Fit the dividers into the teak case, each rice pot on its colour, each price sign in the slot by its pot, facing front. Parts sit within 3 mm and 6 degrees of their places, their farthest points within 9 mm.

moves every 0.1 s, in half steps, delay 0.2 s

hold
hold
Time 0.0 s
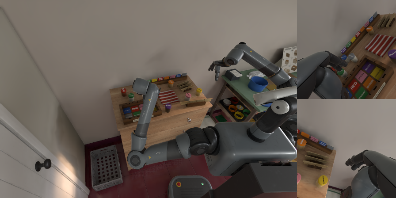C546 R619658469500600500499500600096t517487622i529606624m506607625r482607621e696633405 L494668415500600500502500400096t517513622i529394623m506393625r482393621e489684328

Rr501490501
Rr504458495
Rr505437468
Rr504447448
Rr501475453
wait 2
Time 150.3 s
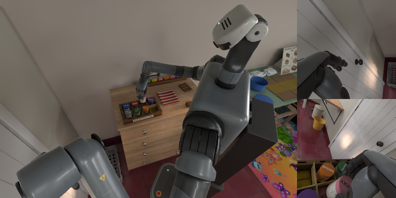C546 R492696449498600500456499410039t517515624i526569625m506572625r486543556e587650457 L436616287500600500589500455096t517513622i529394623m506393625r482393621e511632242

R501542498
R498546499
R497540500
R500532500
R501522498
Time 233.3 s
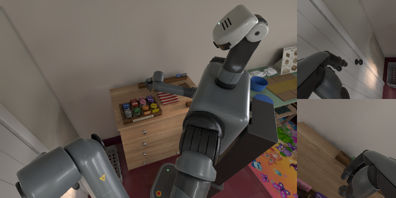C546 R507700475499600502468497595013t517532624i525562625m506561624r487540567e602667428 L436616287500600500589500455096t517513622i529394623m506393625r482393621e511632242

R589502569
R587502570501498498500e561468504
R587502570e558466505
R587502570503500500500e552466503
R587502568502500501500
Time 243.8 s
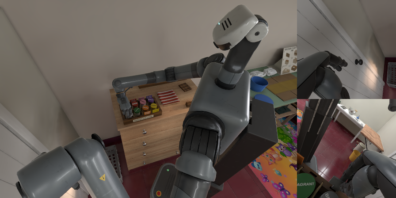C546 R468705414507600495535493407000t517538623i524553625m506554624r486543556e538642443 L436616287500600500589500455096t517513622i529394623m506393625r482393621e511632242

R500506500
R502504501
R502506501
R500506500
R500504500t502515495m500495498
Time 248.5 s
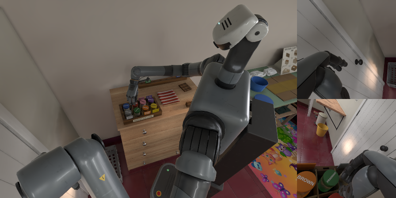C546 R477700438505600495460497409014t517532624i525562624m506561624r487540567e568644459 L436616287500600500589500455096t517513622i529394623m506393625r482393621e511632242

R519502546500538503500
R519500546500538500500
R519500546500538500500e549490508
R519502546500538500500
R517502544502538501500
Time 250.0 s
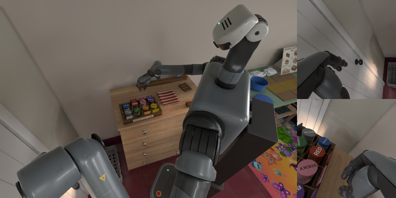C546 R491701475496600496400495492014t517532624i525562624m506561624r487540567e602643460 L436616287500600500589500455096t517513622i529394623m506393625r482393621e511632242

R517502544503538500500
R517502544501538498500
R517500544502538501500
R517502544502538501500
R519500546503538500500
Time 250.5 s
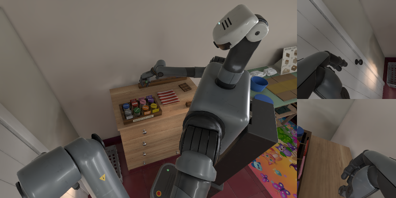C546 R496701487495600499404495527014t517532624i525562624m506561624r487540567e607646456 L436616287500600500589500455096t517513622i529394623m506393625r482393621e511632242

R519502546501538498500
R517502544501538498500
R516500543503538500500
R517500544503538500500
R517502544501538498500
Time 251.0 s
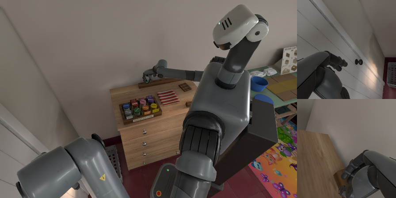C546 R501701500495600502419495558014t517532624i525562624m506561624r487540567e606652450 L436616287500600500589500455096t517513622i529394623m506393625r482393621e511632242

R516504546501538498500
R514504545503538500500
R517506542503536500500
R516508539501532498500
R513512534501528498500
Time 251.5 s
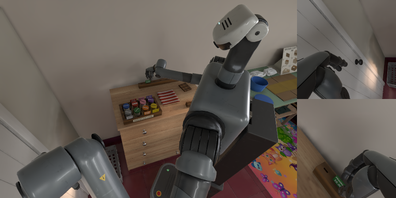C546 R505702512496600505445494583014t517532624i525562624m506561624r487540567e601656447 L436616287500600500589500455096t517513622i529394623m506393625r482393621e511632242

R510516524501522498500
R505516514500512500500
R501516506500506500500
R502510501
hold
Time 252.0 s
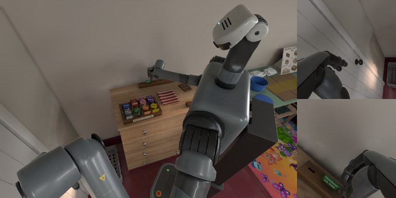C546 R508705518498600505461494592014t517532624i525562624m506561624r487540567e596659446 L436616287500600500589500455096t517513622i529394623m506393625r482393621e511632242

hold
hold
R483508503t500497499i500502500m500503500
R469516502t500494499i501505500m500506500
R474522501t500495500
R490524500
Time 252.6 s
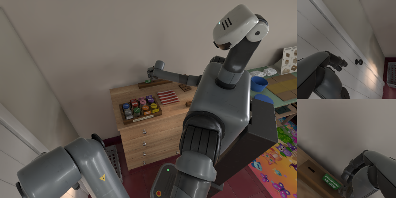C546 R507707519498600506462494592015t517531624i525562624m506562624r487540567e594659445 L436616287500600500589500455096t517513622i529394623m506393625r482393621e511632242

R500522500
R503514500
R503506500
hold
hold
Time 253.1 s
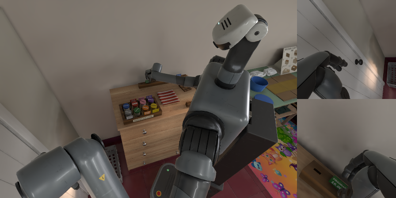C546 R504712519498600506462494592025t517526624i525567624m506567624r487540567e590660445 L436616287500600500589500455096t517513622i529394623m506393625r482393621e511632242

hold
R500502500t500506500i500496500m500495500
R500504500
Rt500506500i500496500
Rt500505500i500496500m500495500
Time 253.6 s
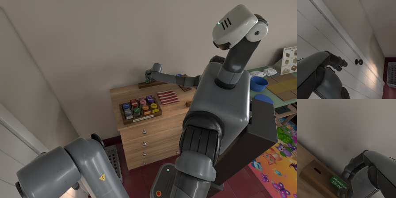C546 R504713519498600506462494592023t517527624i525567624m506567624r487540567e590660445 L436616287500600500589500455096t517513622i529394623m506393625r482393621e511632242

Rt500505500i500496500m500495500
Rt500505500i500496500m500495500
Rt500505500i500495500m500495500
Rt500505500i500495500m500495500
Rt500505500i500495500m500495500
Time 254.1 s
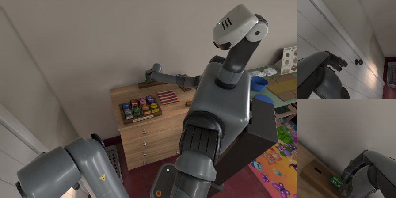C546 R504713519498600506462494592008t517535624i525561625m506559624r487540567e590660445 L436616287500600500589500455096t517513622i529394623m506393625r482393621e511632242

Rt500502500i500499500m500499500
Rt501508497i500498499m500498498r500500499
R502492501t502514495i500495498m500495497r500500497
R502480501t502517493i499492497m500493496
R500468500t502515494r500500497
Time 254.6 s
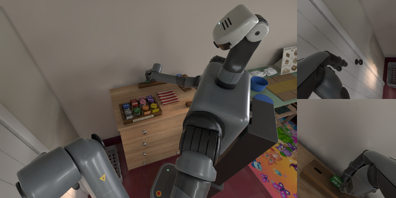C546 R504713519498600506462494592001t517539624i524557625m506555625r487540567e590660445 L436616287500600500589500455096t517513622i529394623m506393625r482393621e511632242

R499458494t502515494i499491497m500492496r500500497
R498448479500498500500r500500497
R493442458r500500497
R487452429e515506489
R482466406r500500497e514514478
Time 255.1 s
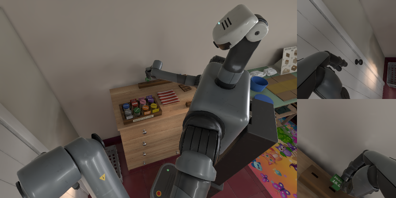C546 R503704517498600506462494592000t517540623i524556625m506555624r487540562e592659446 L436616287500600500589500455096t517513622i529394623m506393625r482393621e511632242

R481482393e509520470
R479490389e503520465
R480494387r500501498e499520464
R479494389
R481494390
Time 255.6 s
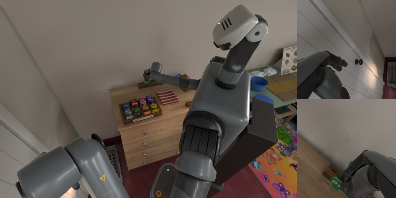C546 R499695493498600506461493592000t517540623i524556625m506555624r487540558e595663439 L436616287500600500589500455096t517513622i529394623m506393625r482393621e511632242

R479492389498498499500r500502499
R479494389
R479494389e481514469
R481494390e478512469
R481494390500498500500e473514466
